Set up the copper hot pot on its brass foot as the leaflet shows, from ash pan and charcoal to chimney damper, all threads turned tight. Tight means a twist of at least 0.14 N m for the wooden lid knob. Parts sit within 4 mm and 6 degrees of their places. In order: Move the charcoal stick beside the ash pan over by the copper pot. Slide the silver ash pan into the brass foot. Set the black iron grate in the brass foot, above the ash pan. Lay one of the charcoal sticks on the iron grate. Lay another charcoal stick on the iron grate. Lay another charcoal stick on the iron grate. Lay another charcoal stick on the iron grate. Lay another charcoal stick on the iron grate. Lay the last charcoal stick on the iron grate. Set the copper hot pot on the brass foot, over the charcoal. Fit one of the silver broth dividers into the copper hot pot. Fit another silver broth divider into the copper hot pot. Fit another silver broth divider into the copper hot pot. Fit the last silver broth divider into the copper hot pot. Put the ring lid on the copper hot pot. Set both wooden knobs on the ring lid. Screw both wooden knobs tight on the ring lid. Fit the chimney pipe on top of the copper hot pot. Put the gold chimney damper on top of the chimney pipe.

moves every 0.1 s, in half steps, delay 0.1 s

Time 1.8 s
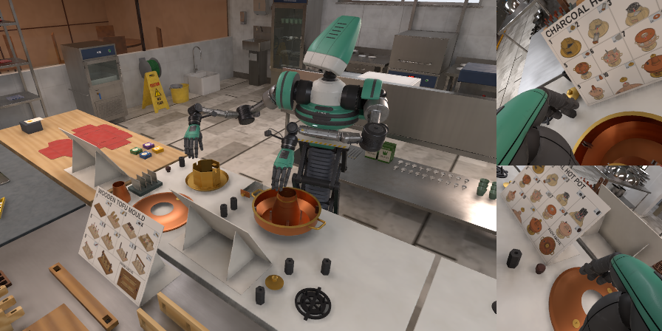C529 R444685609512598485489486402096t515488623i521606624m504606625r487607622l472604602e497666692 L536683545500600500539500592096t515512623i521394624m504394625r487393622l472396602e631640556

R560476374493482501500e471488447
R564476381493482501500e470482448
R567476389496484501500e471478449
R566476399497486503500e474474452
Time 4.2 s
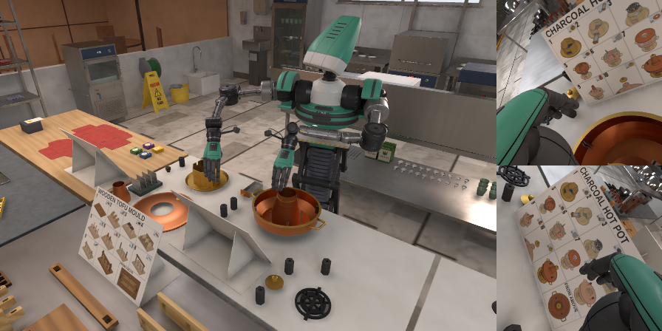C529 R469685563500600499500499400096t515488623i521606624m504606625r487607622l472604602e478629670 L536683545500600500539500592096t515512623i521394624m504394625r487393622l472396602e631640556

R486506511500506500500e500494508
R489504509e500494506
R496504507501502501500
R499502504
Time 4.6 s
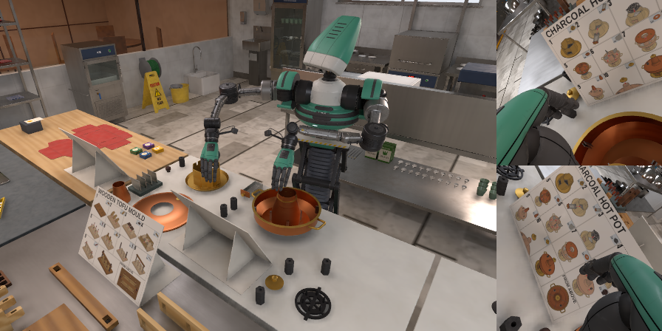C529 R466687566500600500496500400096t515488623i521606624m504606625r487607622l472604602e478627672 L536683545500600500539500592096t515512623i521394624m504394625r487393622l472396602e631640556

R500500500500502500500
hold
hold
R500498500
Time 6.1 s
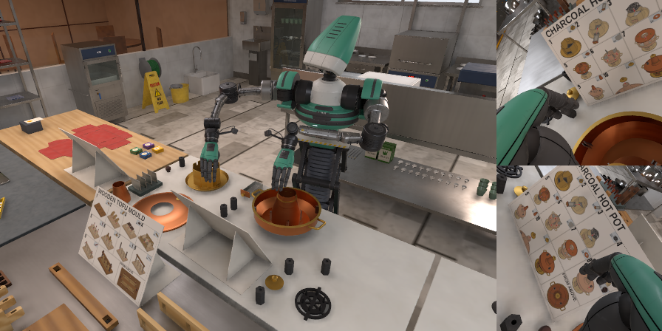C529 R466687566500600500495500400096t515488623i521606624m504606625r487607622l472604602e478627672 L536683545500600500539500592096t515512623i521394624m504394625r487393622l472396602e631640556

Ri495500500m502443459r502439468l506444494
Ri496500500m502459454r503448451l507438465
Rm501483466r502474452l505460454
Rm501497485r501494473l502489463
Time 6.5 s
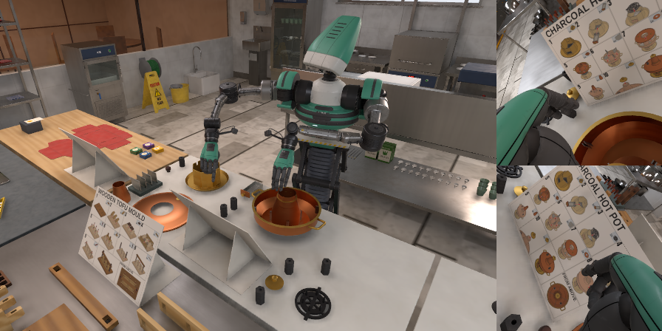C529 R466687566500600500494500400073t515488623i516605624m505547589r489546594l477550598e478627672 L536683545500600500539500592096t515512623i521394624m504394625r487393622l472396602e631640556

Rl500500487
Rt500501500i500495501r500500497l500501494
R504502504500492500500t500506501i500489501
R507508510499482499500t500512501i500484501
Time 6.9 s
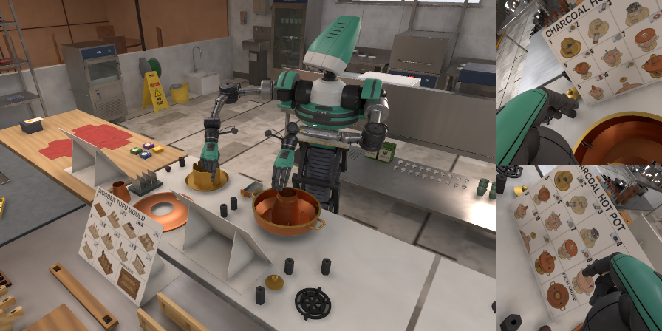C529 R466687566500600500494500400071t515488623i515604624m506544575r490540567l478538562e478627672 L536683545500600500539500592096t515512623i521394624m504394625r487393622l472396602e631640556

R511514517497472500500t500515501i500486500
R514518522497464500500t500513500i500487500
R516518524497460500500t500513500i500493500
R517518522496460499500t500512500i500494500
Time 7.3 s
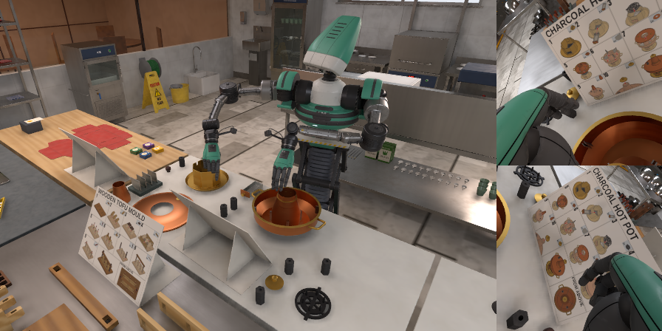C529 R468689569500600498513498401047t515503624i516586625m506544575r490540566l478539560e478628674 L536683545500600500539500592096t515512623i521394624m504394625r487393622l472396602e631640556

R517518522496460499500t500506500i500495500
R517520522497460497500t500504500
R516520524497460497500t499500500i500498500
R517518522497460497500t501512499i501487499m500500498r500500498l501500499
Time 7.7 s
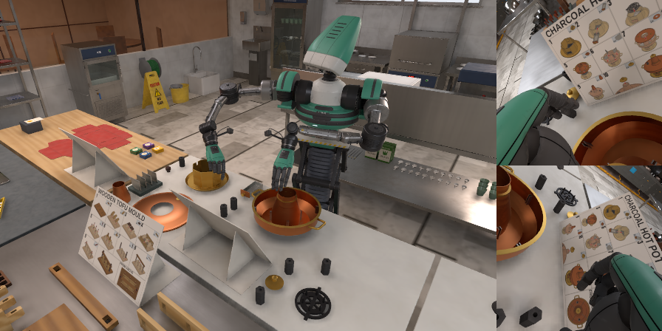C529 R471693573502600496540496409034t515513624i516579625m506544575r490540566l478539560e479629675 L536683545500600500539500592096t515512623i521394624m504394625r487393622l472396602e631640556

R517518522497460497500t500501500i499500500m499500500r501500500l501500500
R517518522497460497500t500501500m499500500
R516520524497460497500m500500501r500500501
R517518522497460497500t500498500
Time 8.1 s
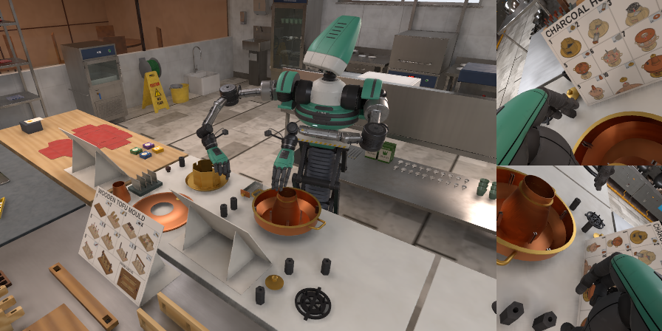C529 R475697578505600494564493424028t515517624i515576625m506544574r491540566l479539559e479631674 L536683545500600500539500592096t515512623i521394624m504394625r487393622l472396602e631640556

R517520522497462497500e498504482
R517518522499462499500
R516518521500460497500
R517518522499460496500
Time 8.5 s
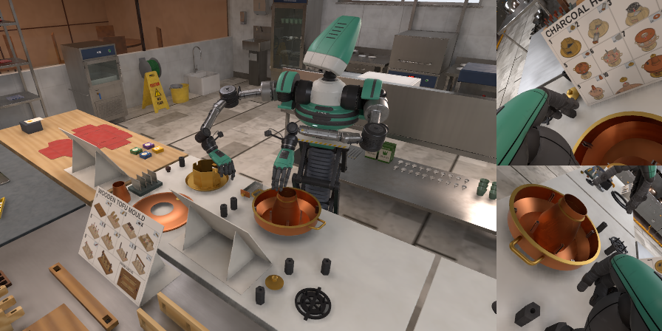C529 R478701583508599494583490445031t515515624i515578625m506544574r490540566l479539559e479632671 L536683545500600500539500592096t515512623i521394624m504394625r487393622l472396602e631640556

R517518522499460496500
R516518521500460497500
R516520521500460497500
R517520522501460496500
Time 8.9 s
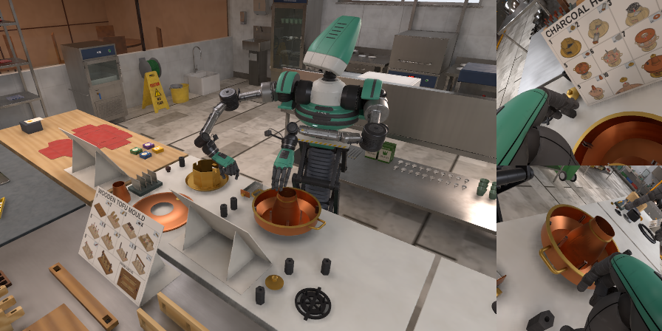C529 R482705587512599496595487471031t515515624i515578625m506544574r490540566l479539559e479635666 L536683545500600500539500592096t515512623i521394624m504394625r487393622l472396602e631640556

R517518522501460496500
R516518521500462497500
R519518521500462497500
R517518522501460496500
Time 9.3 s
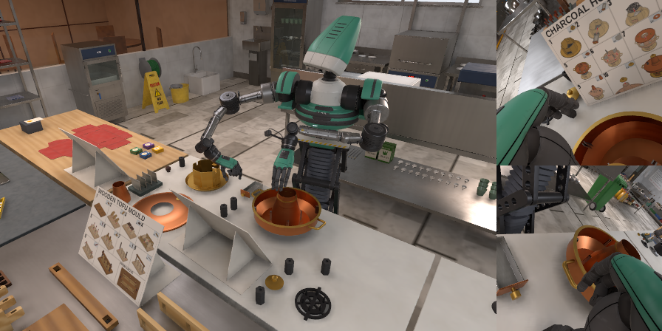C529 R485709592516599499599484498031t515515624i515578625m506544574r490540566l479539559e480638661 L536683545500600500539500592096t515512623i521394624m504394625r487393622l472396602e631640556

R519518521501460496500e504504470
R517520520501460496500e505504472
R517518520501460499500
R517518522503460497500
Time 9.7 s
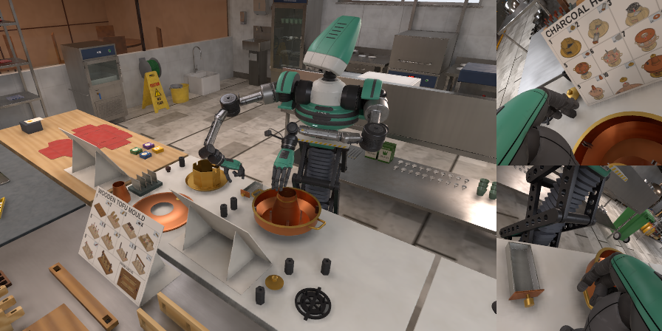C529 R489713596518598504595482526031t515515624i515578625m506544574r490540566l479539559e481639656 L536683545500600500539500592096t515512623i521394624m504394625r487393622l472396602e631640556

R517518522503460497500
R519520521503460497500
R519522521503460497500
R517524520503462497500
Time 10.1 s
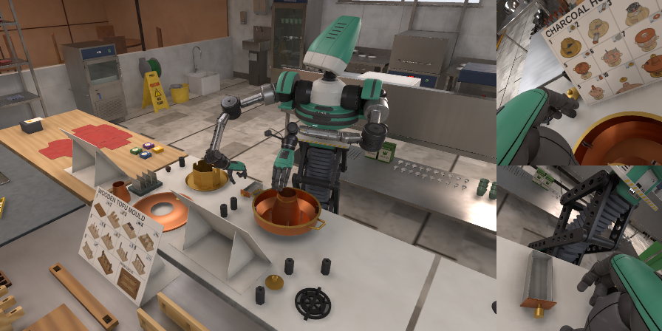C529 R492717601518598511583479552031t515515624i515578625m506544574r490540566l479539559e482641652 L536683545500600500539500592096t515512623i521394624m504394625r487393622l472396602e631640556

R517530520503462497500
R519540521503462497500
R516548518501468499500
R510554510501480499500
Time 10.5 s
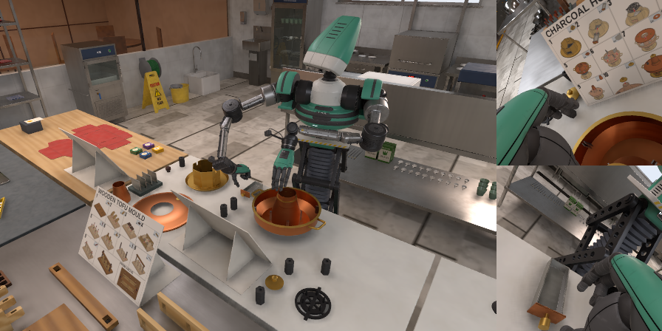C529 R496723606516597517565476572031t515515624i515578625m506544574r490540566l479539559e484645648 L536683545500600500539500592096t515512623i521394624m504394625r487393622l472396602e631640556

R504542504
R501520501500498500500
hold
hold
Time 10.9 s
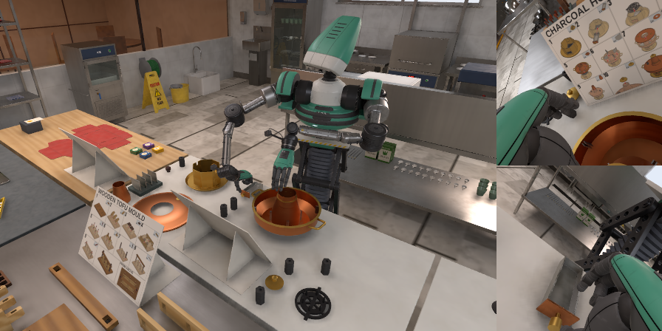C529 R497731607515597519558475577031t515515624i515578625m506544574r490540566l479539559e486648645 L536683545500600500539500592096t515512623i521394624m504394625r487393622l472396602e631640556

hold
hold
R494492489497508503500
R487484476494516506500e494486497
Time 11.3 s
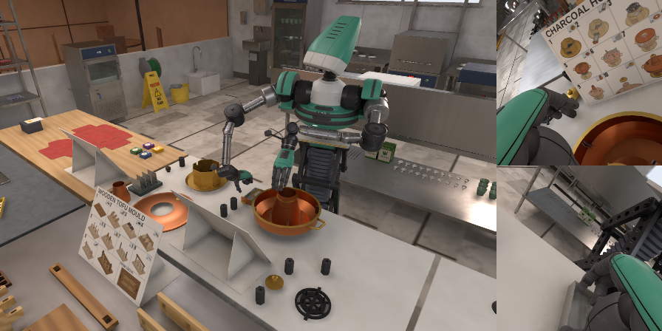C529 R497731607515597519558476577031t515515624i515578625m506544574r490540566l479539559e486648645 L536683545500600500539500592096t515512623i521394624m504394625r487393622l472396602e631640556

R481474462492526509500
R478470456490530510500
R477470452490532510500
R477472452490532510500
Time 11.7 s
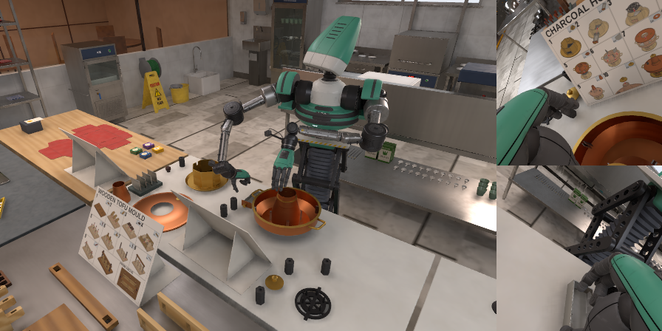C529 R494727600512599512571483568031t515515624i515578625m506544574r490540566l479539559e485646645 L536683545500600500539500592096t515512623i521394624m504394625r487393622l472396602e631640556

R478474454492532511500
R477478455493532513500
R477486452492532514500
R480498455493530513500
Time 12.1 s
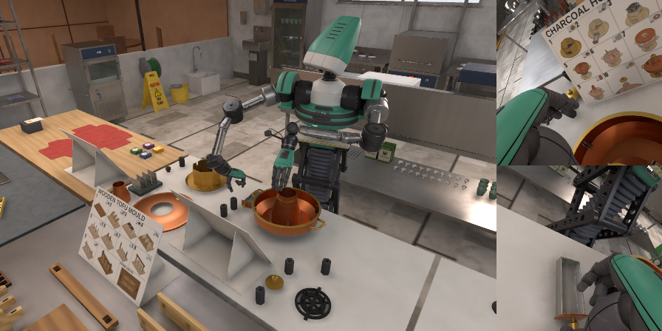C529 R488722589505600504587494548031t515515624i515578625m506544574r490540566l479539559e485643644 L536683545500600500539500592096t515512623i521394624m504394625r487393622l472396602e631640556

R487518468494522509500
R493534482497512506500
R497528494
hold
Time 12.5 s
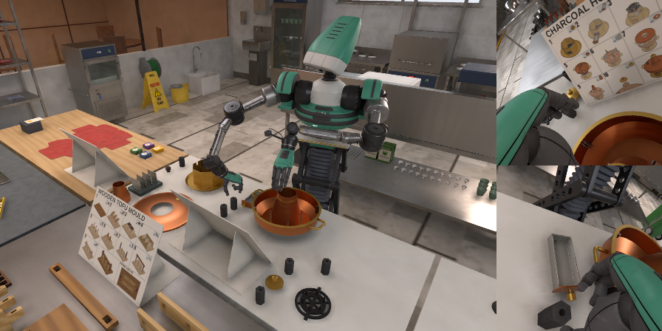C529 R485725583500600500593500536031t515515624i515578625m506544574r490540566l479539559e486645642 L536683545500600500539500592096t515512623i521394624m504394625r487393622l472396602e631640556

hold
hold
R497514503e503500494
R496530504499500499500e507508490
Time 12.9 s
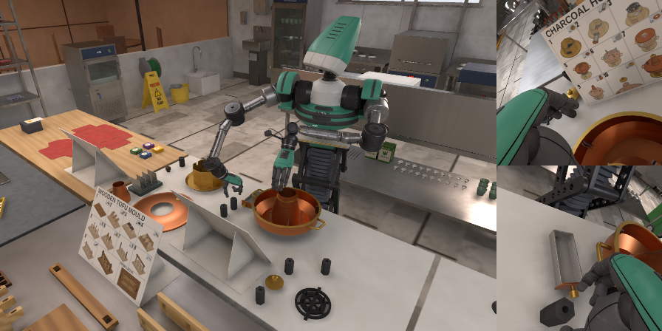C529 R485726583499600500593501536031t515515624i515578625m506544574r490540566l479539559e487646642 L536683545500600500539500592096t515512623i521394624m504394625r487393622l472396602e631640556

R497538503e511516486
R499536501
R500522500
hold
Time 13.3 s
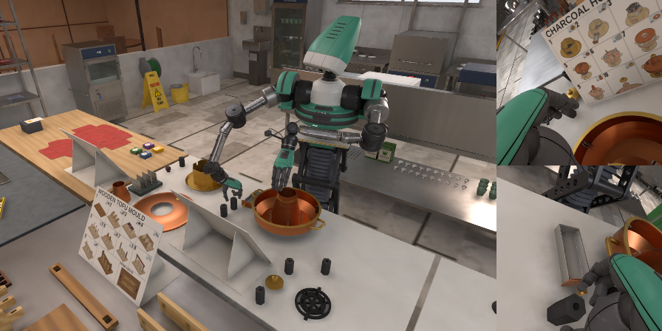C529 R484733583500600500593500536031t515515624i515578625m506544574r490540566l479539559e489648639 L536683545500600500539500592096t515512623i521394624m504394625r487393622l472396602e631640556

hold
hold
Rt500503500i500497500
Rt500505500i500495500
Rt500505500
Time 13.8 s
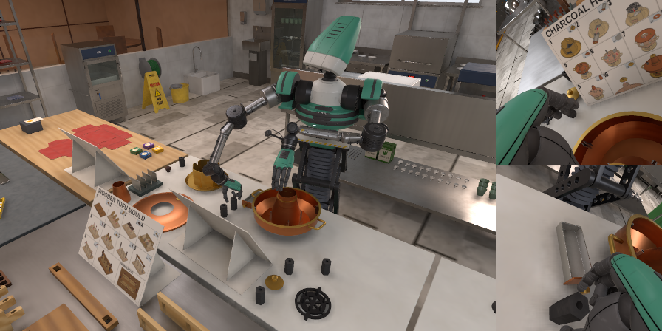C529 R484734583500600499593500536031t515515624i515578625m506544574r490540566l479539559e489649639 L536683545500600500539500592096t515512623i521394624m504394625r487393622l472396602e631640556

Rt500504500i500495500
Rt500504500i500496500
Ri500496500
Rt500504500i500496500
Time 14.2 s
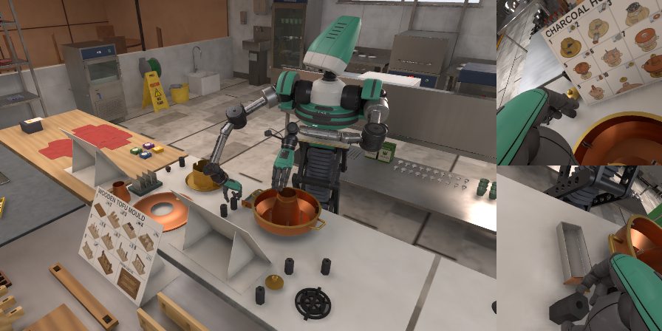C529 R484734583500600500593500536022t515521624i515572625m506544574r490540566l479539559e489649639 L536683545500600500539500592096t515512623i521394624m504394625r487393622l472396602e631640556

Rt500504500i500496500
Rt500504500i500496500
Rt500504500i500495500
Rt500501500i500500501
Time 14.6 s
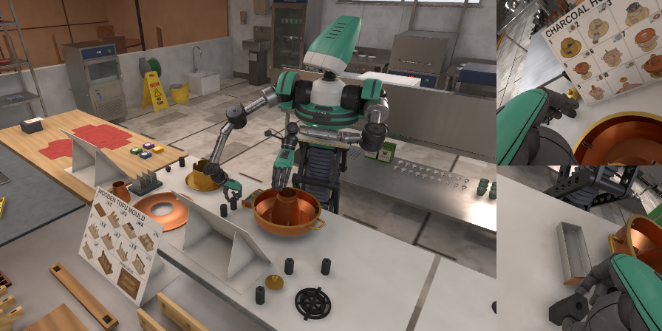C529 R484734583500600500593500536016t515525624i515568625m506544574r490540566l479539559e489649639 L536683545500600500539500592096t515512623i521394624m504394625r487393622l472396602e631640556

Rt500504499i501495499m500500499r500500499
Rt501510498i502490497m500500497r500500497l500500498
Rt501514496i502485495
Rm500500497r500500497l501500497
Rt501515496m500500497r500500497l501501497
